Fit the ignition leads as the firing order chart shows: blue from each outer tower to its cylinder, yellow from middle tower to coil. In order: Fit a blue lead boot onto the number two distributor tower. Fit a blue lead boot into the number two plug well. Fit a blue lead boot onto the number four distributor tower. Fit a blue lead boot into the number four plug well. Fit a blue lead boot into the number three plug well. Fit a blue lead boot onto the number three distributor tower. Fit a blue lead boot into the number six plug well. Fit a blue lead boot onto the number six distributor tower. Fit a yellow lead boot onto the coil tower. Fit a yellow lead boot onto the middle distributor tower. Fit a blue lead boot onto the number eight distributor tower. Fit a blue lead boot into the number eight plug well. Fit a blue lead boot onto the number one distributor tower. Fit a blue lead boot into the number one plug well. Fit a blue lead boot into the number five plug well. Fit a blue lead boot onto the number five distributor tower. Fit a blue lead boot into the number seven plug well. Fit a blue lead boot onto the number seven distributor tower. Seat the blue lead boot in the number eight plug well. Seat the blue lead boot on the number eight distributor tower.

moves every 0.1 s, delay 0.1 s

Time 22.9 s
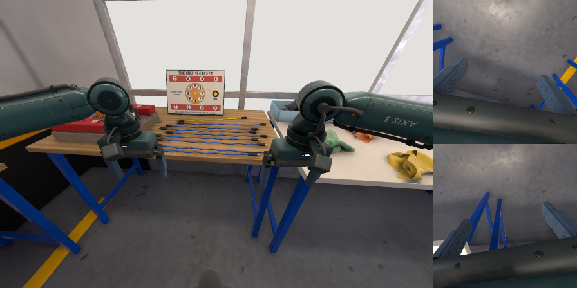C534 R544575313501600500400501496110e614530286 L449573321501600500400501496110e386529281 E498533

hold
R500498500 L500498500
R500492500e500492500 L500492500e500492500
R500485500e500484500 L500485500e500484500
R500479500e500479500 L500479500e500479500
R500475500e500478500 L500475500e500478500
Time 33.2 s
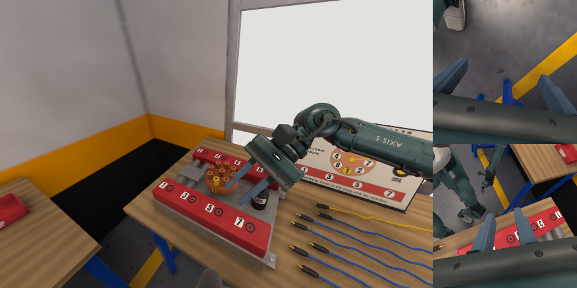C534 R506563297425559470440458568030e615547286 L405731231500600500400500496110e391602231 E498533

R478454507458524524500e504524491
R486453517455524524500e504525489
R495454527451523524500e502525489
R504457537447522525500e503526487
R515465546444520526500e503525485
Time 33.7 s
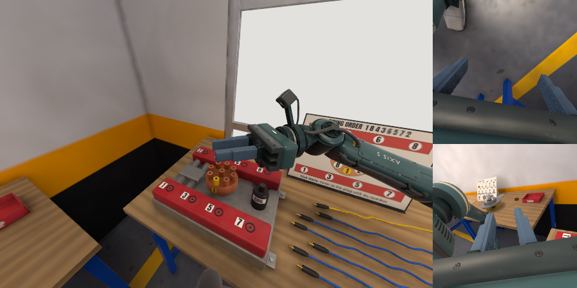C534 R498538306401498487486520597030e617560281 L405731231500600500400500496110e391602231 E498533

R526474554441519527500e502525483
R536483560438517530500
R544490561436514535500
R551498558437510539500
R556506553439507543500
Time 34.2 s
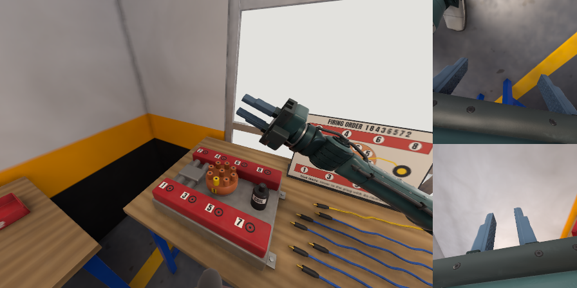C534 R519527339422462551465592515030e618575270 L405731231500600500400500496110e391602231 E498533

R558515547442505545500e495525483
R559526540444504548500e496522482
R559537531447505549500
R556545522449506550500
R552551512451507550500
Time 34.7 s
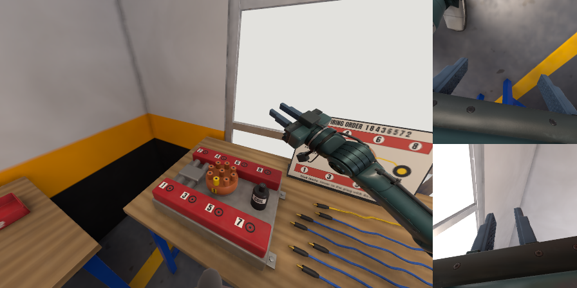C534 R550543359455485588411508456030e616587259 L405731231500600500400500496110e391602231 E498533

R547555502453508549500
R542556492455509548500
R537555483458510546500
R532554475459512543500
R528552468459513540500
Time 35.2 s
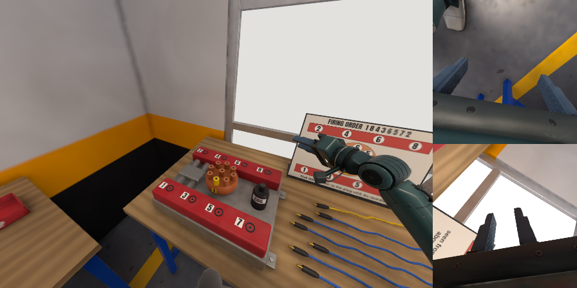C534 R572574354465530588446416507030e614595244 L405731231500600500400500496110e391602231 E498533

R524547462461513537500e500504471
R521542457463513534500e501501469
R517535454465513531500e500499471
R513528453467512527500e500498473
R511522454470511523500e500497475
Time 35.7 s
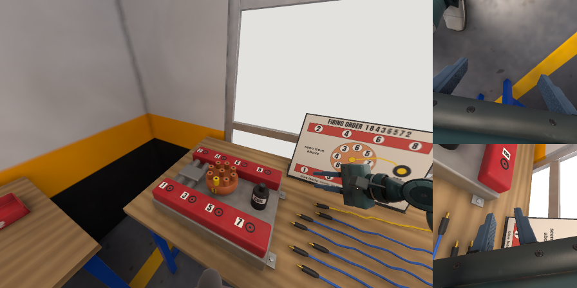C534 R583595330455561565508430571030e614596228 L405731231500600500400500496110e391602231 E498533

R509516455472511521500e500495476
R508511458474510518500
R506507462477508515500
R505504466480507513500
R504502469482506511500
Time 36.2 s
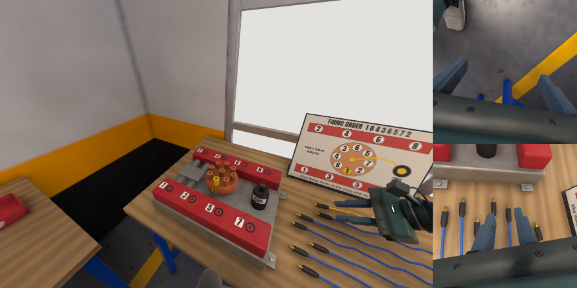C534 R587600309444569545537472589030e613595218 L405731231500600500400500496110e391602231 E498533

R503500474486505509500e501493487
R502500480489504506500
R502500485491502504500
R501499490494501503500
R500499495497501502500
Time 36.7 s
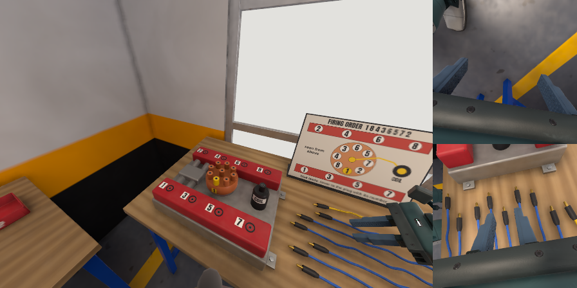C534 R589600298438571534546498589030e613592212 L405731231500600500400500496110e391602231 E498533

R500500498
hold
hold
hold
E488506
E465519
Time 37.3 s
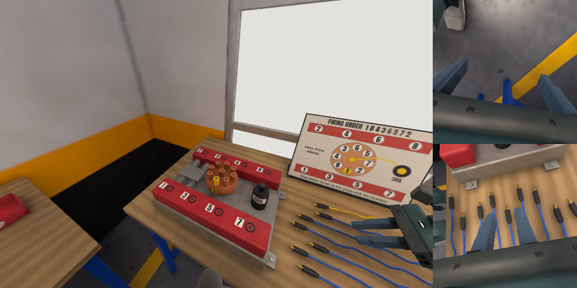C534 R589600297437571533546500589030e613592211 L405731231500600500400500496110e391602231 E498533

E440533
E431539
E444531
hold
hold
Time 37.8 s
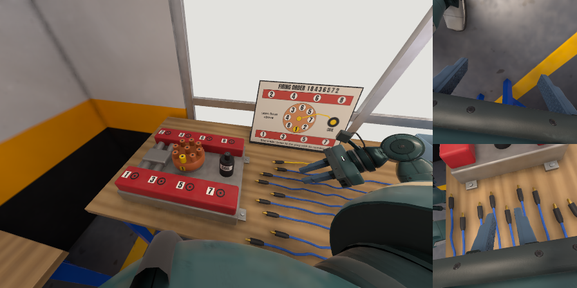C543 R565597321430571513518500598030e613588246 L408727204500600500406500467110e395598200 E481543

hold
hold
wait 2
R499502503
R496514518
R493528534
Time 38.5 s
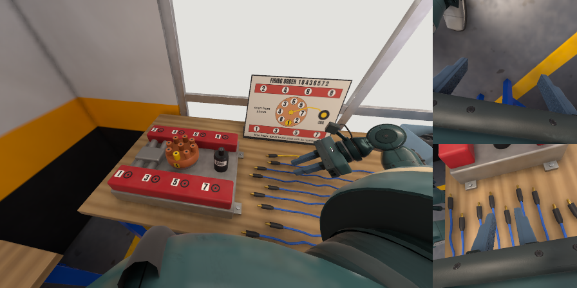C544 R562599326430571512517500599030e613588251 L408727203500600500406500465110e395598199 E480543

R491535541
R491534540
R493528533500501499500
R495522525
R498512514
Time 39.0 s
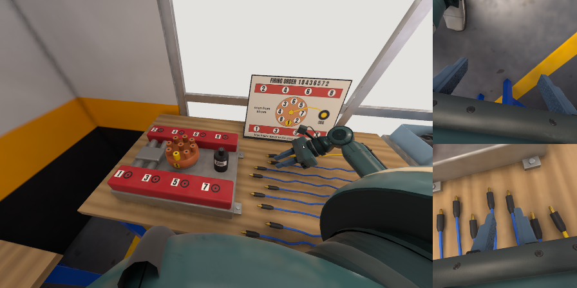C544 R558615344430571511516500599030e611589266 L408727203500600500406500465110e395598199 E480543

hold
hold
hold
R490510500500500501495
R481520501
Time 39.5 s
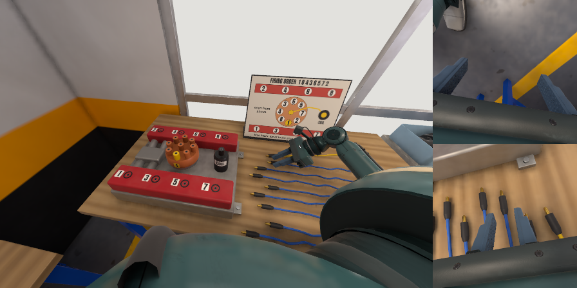C544 R556618346430571512517500599030e610590267 L408727203500600500406500465110e395598199 E480543

R478523501
R480521502500499500500
R485518501
R490513502500500500475
R494508501
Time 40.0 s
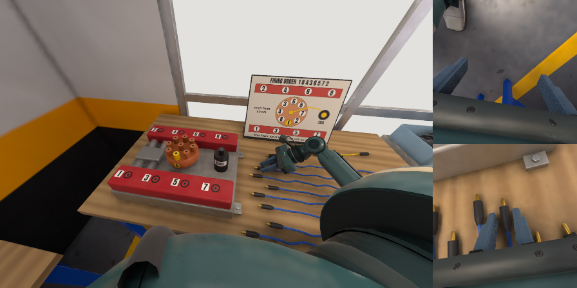C544 R547628346430570511516501599021e606594268 L408727203500600500406500465110e395598199 E480543

hold
R498503500
hold
hold
R493488501502499499500
R488474502504496497500
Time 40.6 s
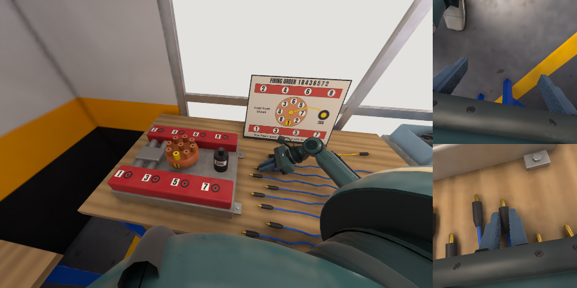C544 R545626347430571511515499599015e605594269 L408727203500600500406500465110e395598199 E480543

R482466505510490492500
R478467506515484487500
R476468508518481485500
R476469509518481485500
R475469509518481485500
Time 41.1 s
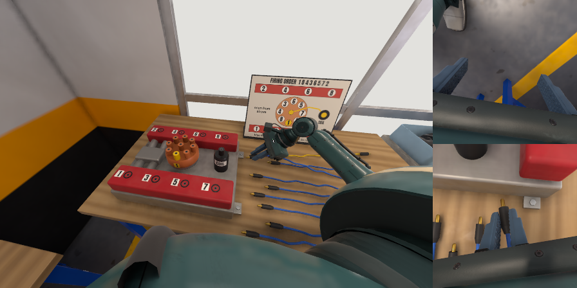C544 R534609350444582515484472595015e606586284 L408727203500600500406500465110e395598199 E480543

R475470508517482484500
R476472507517482484500
R475473505517482484500
R473474503517482484500
R471475500517482484500
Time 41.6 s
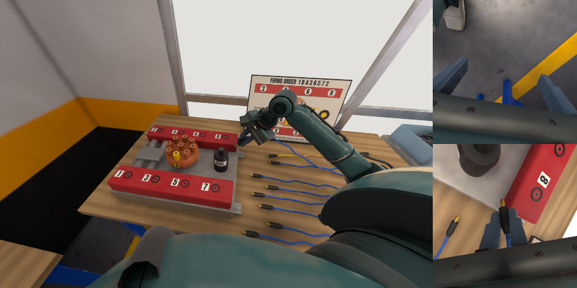C544 R521594353462589526446456572015e599581300 L408727203500600500406500465110e395598199 E480543

R470477497517482483500
R468479494517482483500
R465481491516482483500e469482528
R462483487516482483500e470469530
R459486484516482483500e468463529
